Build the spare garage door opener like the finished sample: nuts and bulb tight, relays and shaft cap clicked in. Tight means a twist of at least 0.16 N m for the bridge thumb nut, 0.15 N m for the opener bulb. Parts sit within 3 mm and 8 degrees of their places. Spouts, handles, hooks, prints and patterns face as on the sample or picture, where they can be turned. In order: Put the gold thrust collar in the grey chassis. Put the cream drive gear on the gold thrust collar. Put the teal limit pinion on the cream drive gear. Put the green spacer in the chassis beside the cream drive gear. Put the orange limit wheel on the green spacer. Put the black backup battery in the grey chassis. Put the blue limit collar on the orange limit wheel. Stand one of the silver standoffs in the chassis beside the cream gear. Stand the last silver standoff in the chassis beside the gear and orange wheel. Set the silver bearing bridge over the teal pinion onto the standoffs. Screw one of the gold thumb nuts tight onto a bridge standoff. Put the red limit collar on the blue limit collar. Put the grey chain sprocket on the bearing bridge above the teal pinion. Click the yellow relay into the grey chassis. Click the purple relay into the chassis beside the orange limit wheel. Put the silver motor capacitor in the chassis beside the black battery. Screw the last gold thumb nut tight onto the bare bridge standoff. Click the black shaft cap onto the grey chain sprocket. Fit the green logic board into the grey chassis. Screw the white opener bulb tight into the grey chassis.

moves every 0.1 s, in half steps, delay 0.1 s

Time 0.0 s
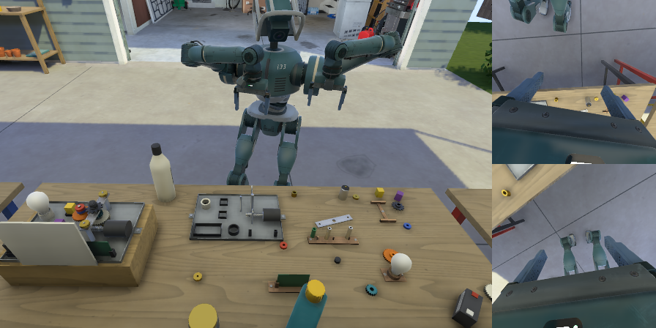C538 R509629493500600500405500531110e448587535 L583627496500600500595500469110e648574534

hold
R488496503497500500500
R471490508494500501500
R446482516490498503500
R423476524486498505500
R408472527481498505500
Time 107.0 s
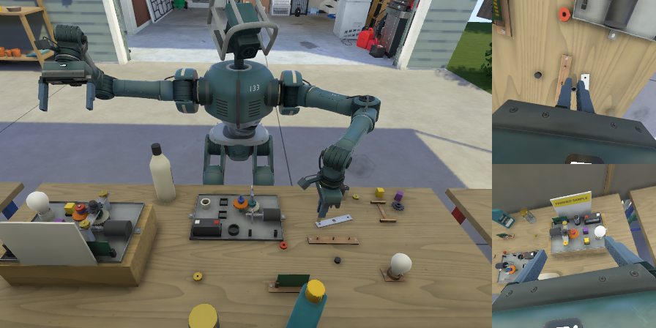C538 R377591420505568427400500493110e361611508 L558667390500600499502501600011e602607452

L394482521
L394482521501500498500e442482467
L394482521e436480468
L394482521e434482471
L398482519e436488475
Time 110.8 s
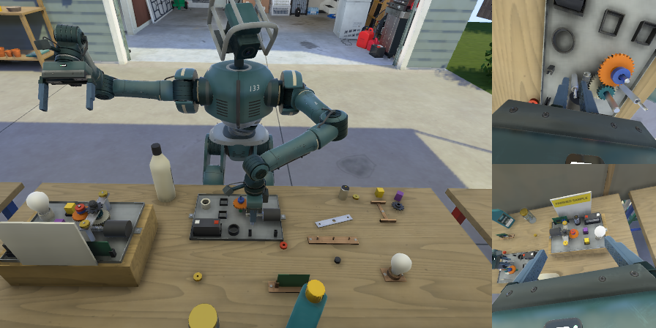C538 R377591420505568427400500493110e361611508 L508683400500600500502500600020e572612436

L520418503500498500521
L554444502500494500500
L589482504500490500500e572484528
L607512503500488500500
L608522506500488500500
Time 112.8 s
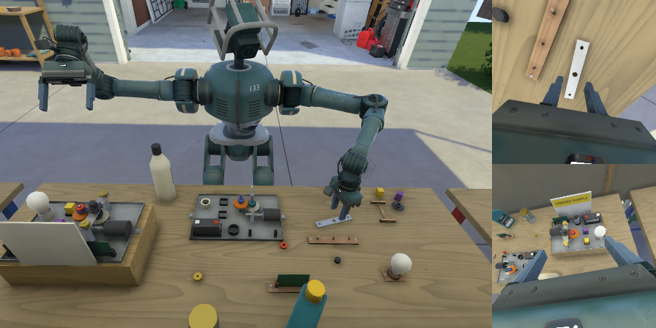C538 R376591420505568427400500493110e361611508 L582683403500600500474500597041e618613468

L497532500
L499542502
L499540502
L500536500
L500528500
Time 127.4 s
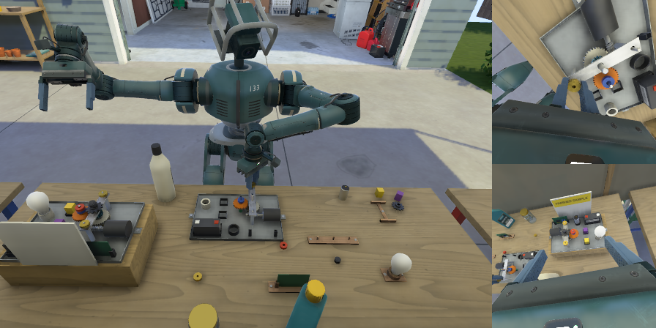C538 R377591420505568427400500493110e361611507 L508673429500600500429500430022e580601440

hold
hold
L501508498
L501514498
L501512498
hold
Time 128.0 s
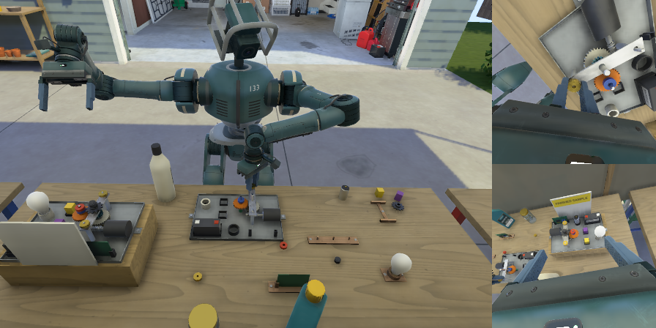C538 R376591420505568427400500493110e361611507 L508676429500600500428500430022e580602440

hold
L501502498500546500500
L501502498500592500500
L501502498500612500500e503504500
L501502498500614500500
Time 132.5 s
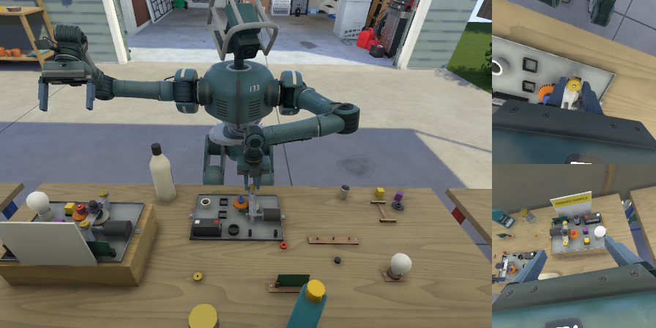C538 R377591420505568427400500493110e361611507 L508676429500600500599500515031e581608440

L500500500500390500500
L500500500500390500500
L500500500499390502500
L500500500499390502500
L500500500500390500500e497490500
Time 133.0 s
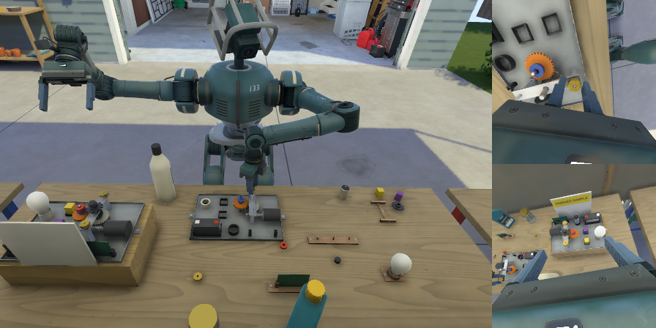C538 R377591420505568427400500493110e361611507 L508676429500600500540500592031e581607440

L500500500500388500500
L500500500500390500500
L500500500500390500500
L500500500500390500500
L500500500500390500500e494488501
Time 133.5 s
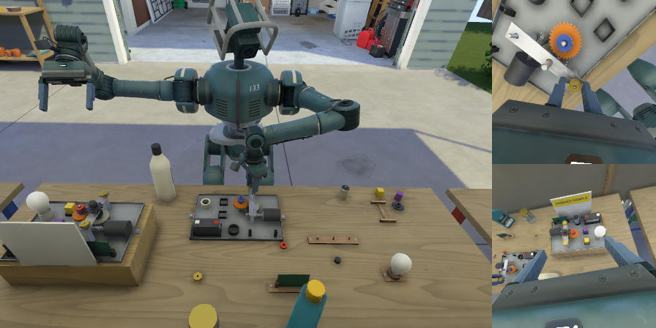C538 R377591420505568427400500493110e361611508 L508676429500600500444500583031e581605440

L500500500500390500500
L500500500500390500500
L500500500500390500500
L500500500500390500500
L500500500500390500500
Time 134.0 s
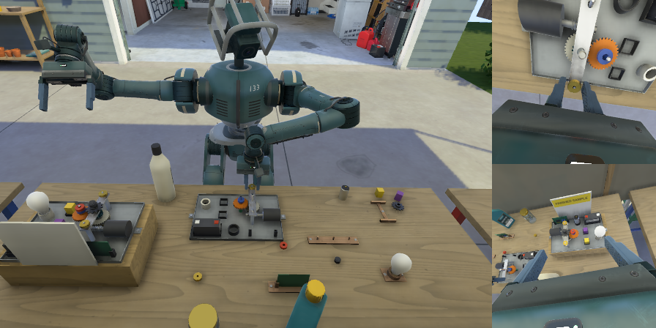C538 R376591420505568427400500493110e361611507 L508676429500600500400500507031e580603440

L500500500500390500500
L499500502500390500500e494486501
L499500502500390500500
L500500500500398500500
L500500500500434500500
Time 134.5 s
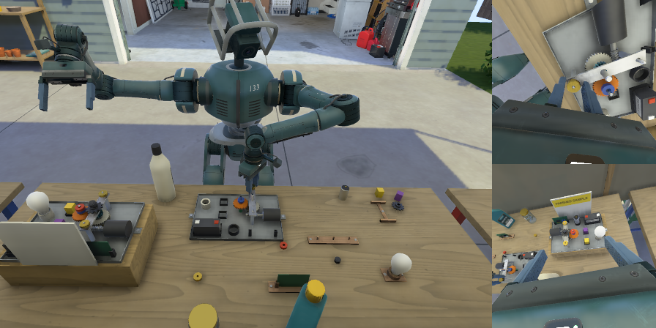C538 R377591420505568427400500493110e361611508 L508676429500600500449500414031e580601440

hold
L500500500500496500500
L500500500500500500488
hold
hold
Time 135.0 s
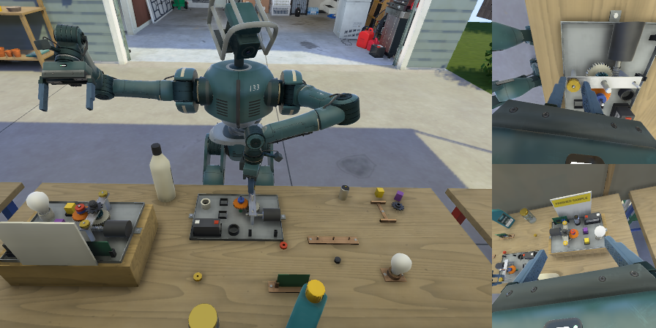C538 R376591420505568427400500493110e361611508 L508676429500600500476500403028e580600440

hold
hold
hold
L501502498500546500500
L501502498500592500500
L501502498500612500500
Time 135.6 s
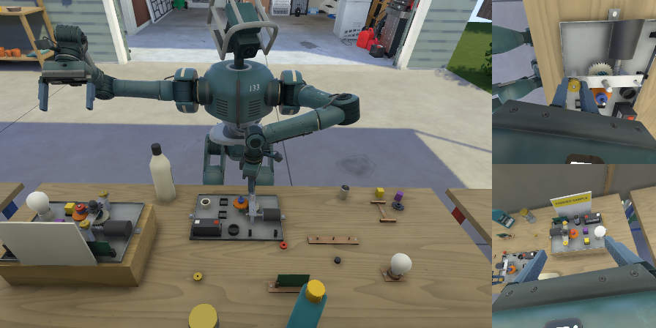C538 R376591420505568427400500493110e361611508 L508676429500600500464500407022e580601440

L500502497500614500500e498504499
L501502498500614500500
L501502498500614500500
L501502498500614500500
L501502498500614500500
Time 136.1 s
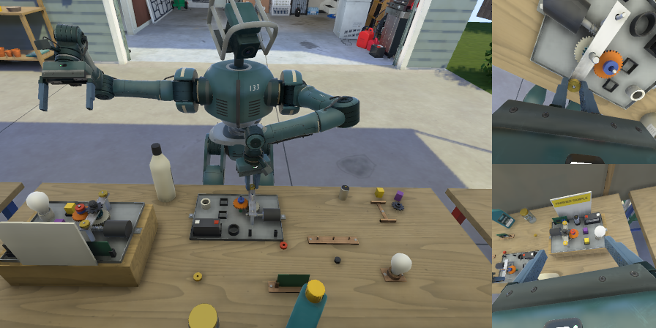C538 R376591420505568427400500493110e361611508 L508676429500600500402500483022e580603440

L501502498500614500500e500504500
L501502498500614500500
L501502498500614500500
L501502498500614500500
L501502498500614500500e503502500
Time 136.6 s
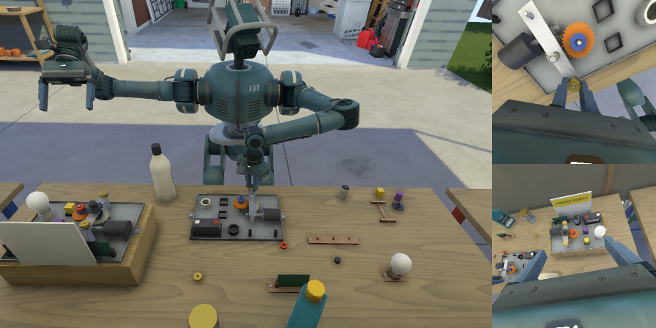C538 R376591420505568427400500493110e361611507 L507676429500600500435500576022e581605440

L501502498500614500500
L501502498500614500500
L501502498500612500500
L501502498500614500500
L501502498500614500500e500504500
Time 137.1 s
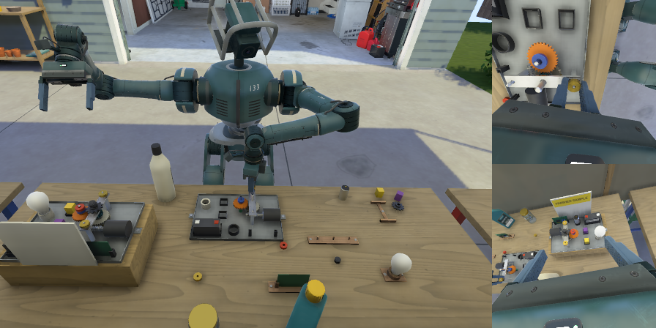C538 R376591420505568427400500493110e361611508 L507676429500600500532500595022e581607440

L501502498500614500500
L501502498500612500500
L501502498500612500500e500502500
L500502497500614500500
L500502497500614500500
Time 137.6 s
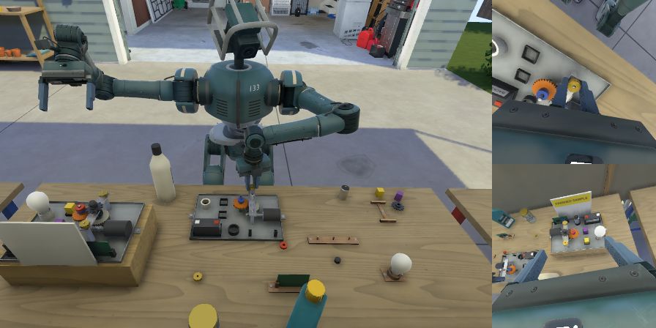C538 R376591420505568427400500493110e361611508 L508676429500600500598500521022e581608440

L500502497500614500500
L500502497500614500500e500500500
L500502497500610500500
L500502497500594500500
L500502497500572500500
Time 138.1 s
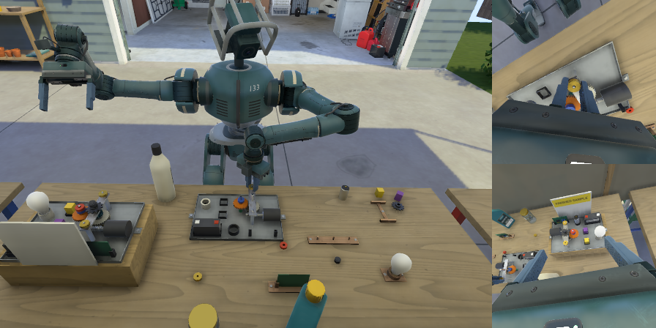C538 R377591420505568427400500493110e361611507 L508676429500600500568500426022e581609439

L500502497500540500500
L500502497500514500500
hold
hold
L500500500500500500500
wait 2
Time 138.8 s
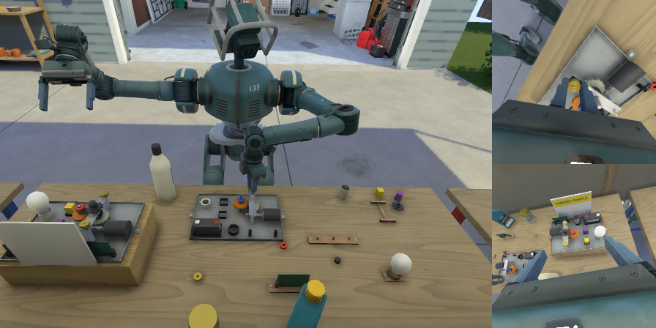C538 R376591420505568427400500493110e361611507 L508676429500600500539500408022e581610439

hold
L500500500500498500510
L500500497500498500509
hold
hold
L500500500500484500500
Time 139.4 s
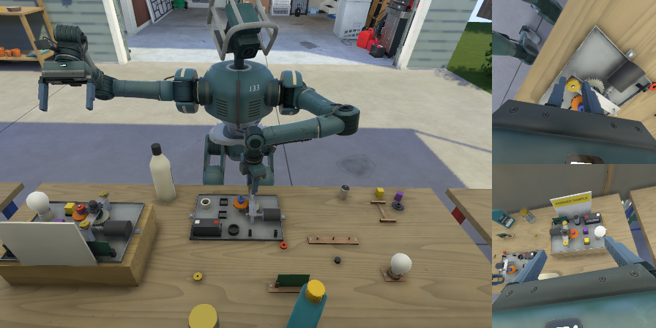C538 R377591420505568427400500493110e361611507 L508676429500600500539500408031e581610439

L500500500500442500500
L500500500499406502500
L500500500499392502500
L500500500500390500500
L500500500500390500500e497490500
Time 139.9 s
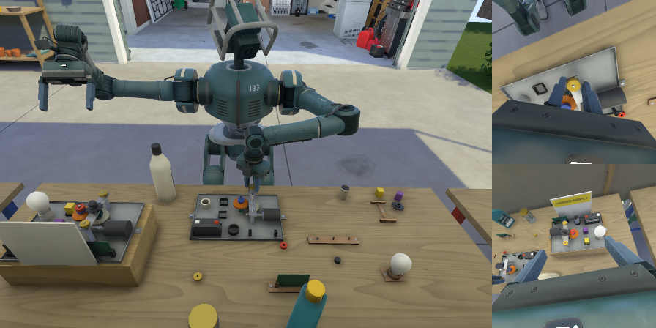C538 R377591420505568427400500493110e361611507 L508676429500600500588500453031e582610440

L500500500500390500500
L500500500500390500500
L502500501500390500500
L502500501500388500500
L500500500500388500500
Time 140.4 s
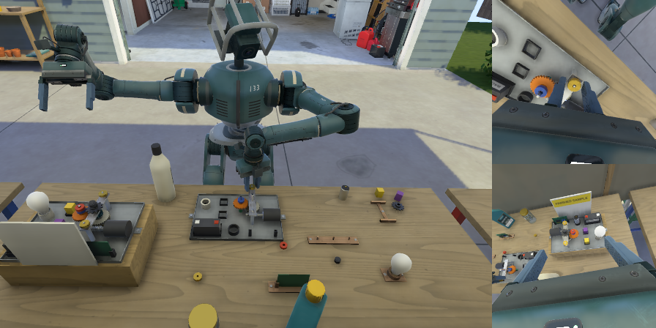C538 R376591420505568427400500493110e361611507 L508676429500600500587500549031e581608440

L500500500500390500500
L500500500500390500500e497490500
L500500500500390500500
L498500499499390502500
L500500500500392500500
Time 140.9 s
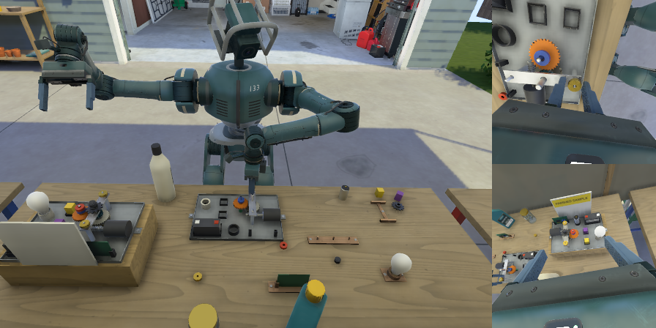C538 R377591420505568427400500493110e361611507 L508676429500600500505500600031e581607440

L500500500500392500500
L500500500500390500500
L500500500500390500500e497492500
L502500501500390500500
L500500500500390500500
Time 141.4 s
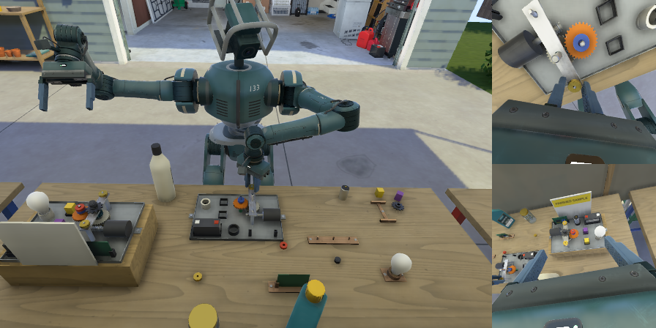C538 R377591420505568427400500493110e361611507 L508676429500600500418500558031e581606440

L500500500500390500500
L500500500500390500500e499488502
L500500500500390500500
L500500500498390499500
L500500500498390499500
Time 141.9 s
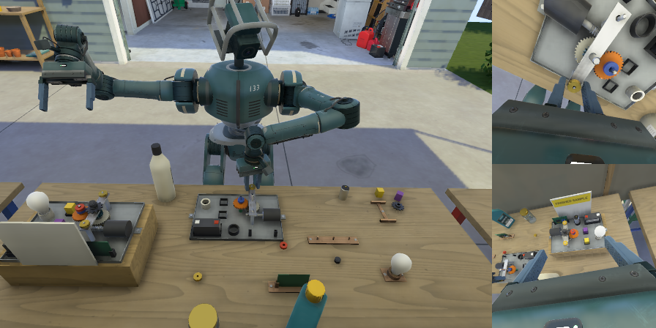C538 R376591420505568427400500493110e361611507 L508676429500600500407500462031e581604440

L500500500500390500500
L500500500500390500500
L500500500500406500500
L499500502500448500500
hold
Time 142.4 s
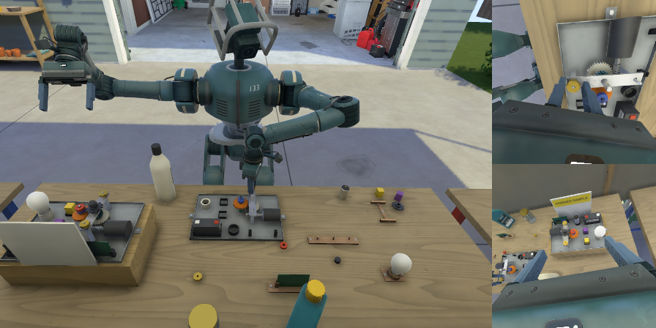C538 R376591420505568427400500493110e361611507 L508676429500600500473500404031e580603440

hold
L500500500500500500488
hold
hold
hold
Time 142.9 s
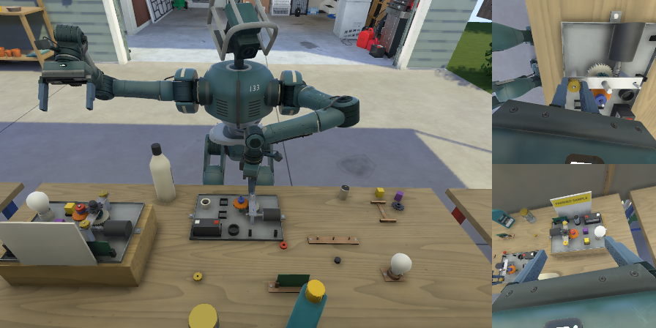C538 R377591420505568427400500493110e361611507 L508676429500600500476500403023e580602440

hold
L500500497500500500496
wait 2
L500500497500546500500e500498500
L500500497500594500500
L500500497500614500500
L501500498500614500500
L501500498500614500500e500504500
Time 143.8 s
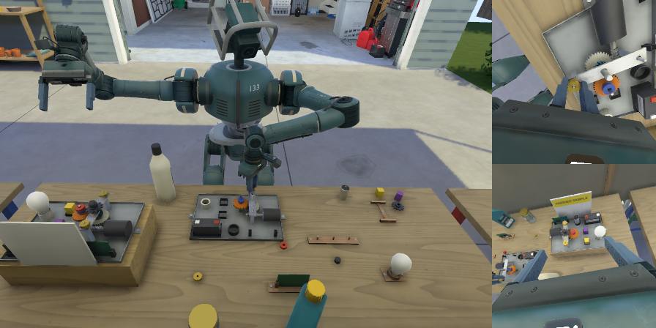C538 R377591420505568427400500493110e361611508 L508676429500600500430500428022e580603440

L501500498500614500500
L501500498500614500500
L501500498500614500500
L501500498500614500500e500504500
L501500498500614500500
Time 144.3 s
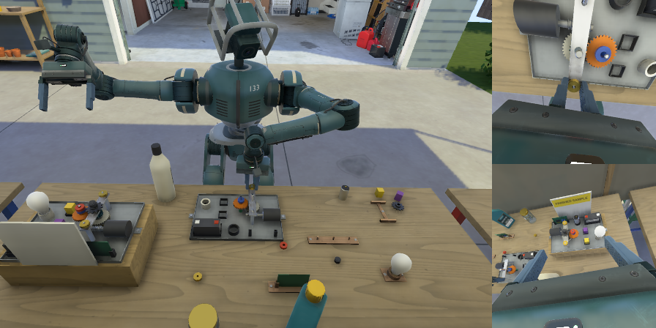C538 R376591420505568427400500493110e361611507 L508676429500600500403500524022e581605440

L501500498500614500500
L501500498500614500500
L501502498500612500500e500500500
L501502498500614500500
L501502498500614500500
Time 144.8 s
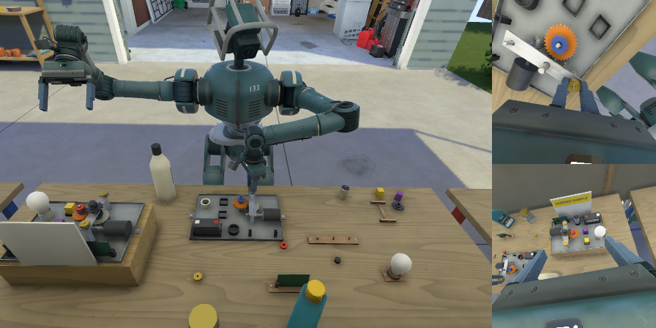C538 R377591420505568427400500493110e361611507 L507676429500600500471500596022e581607440

L502502497500614500500
L502502497500614500500
L502502497498614499500e500502500
L502502497498614499500
L502502497500614500500
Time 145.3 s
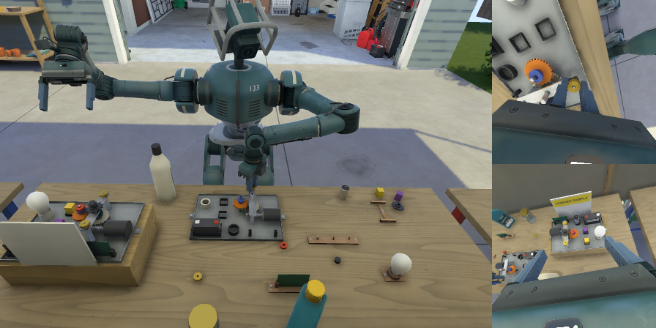C538 R376591420505568427400500493110e361611507 L507676429499600500568500573022e581608440

L502502497500614500500
L502502497500614500500e500500500
L501502496498614499500
L501502496498614499500
L501502496500612500500
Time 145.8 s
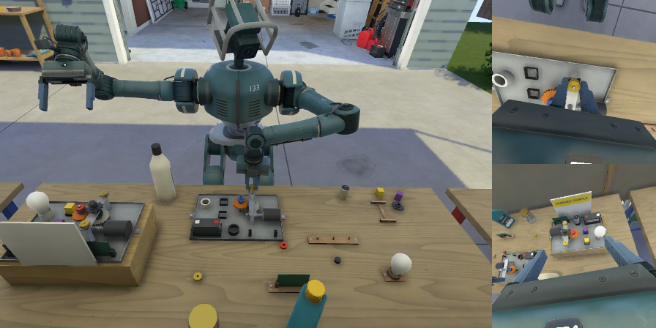C538 R376591420505568427400500493110e361611507 L508676429500600500598500478022e581609440

L501502496500610500500
L500502497500594500500e500498500
L500502497500572500500
L500502497500542500500
hold
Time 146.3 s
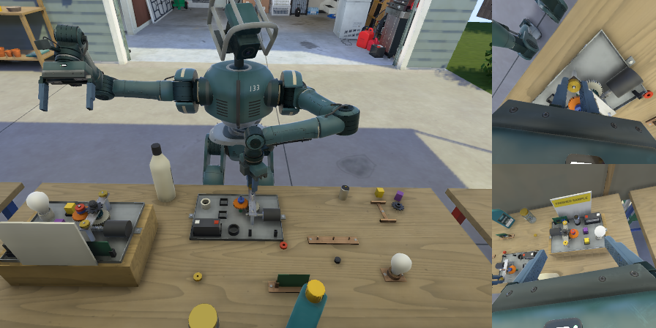C538 R377591420505568427400500493110e361611507 L508676429500600500545500411022e581610439

L500502497499502502500
hold
hold
L500500500500500500500
hold
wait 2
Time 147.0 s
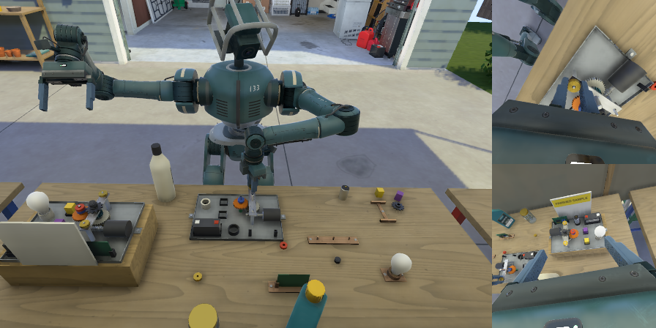C538 R376591420505568427400500493110e361611507 L508676429500600500538500408022e582610440

L500500500500500500510
L500500497500500500509
hold
L498500499498498499500
L500500500498496499500
L500500500500464500500
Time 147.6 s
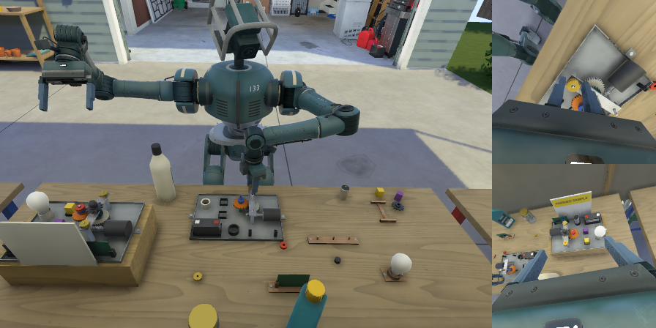C538 R377591420505568427400500493110e361611507 L508676429500600500539500408031e581610439

L500500500500420500500
L500500500500396500500
L500500500500390500500
L500500500499390502500
L500500500499390502500e502492501
